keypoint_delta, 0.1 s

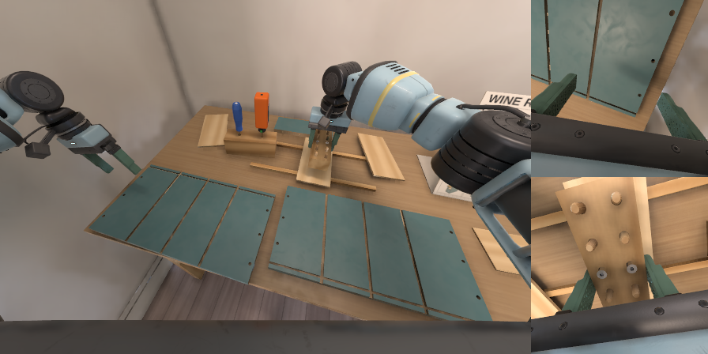R 188 389 466, 0 100 -1, -97 0 26, 60. L -401 360 332, 25 97 -6, -93 26 26, 110. Base. Head 0 50. Camera 475, 0 77 64, 100 0 0

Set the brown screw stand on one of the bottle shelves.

R497516503486500506514500498 L501499500 B500500500
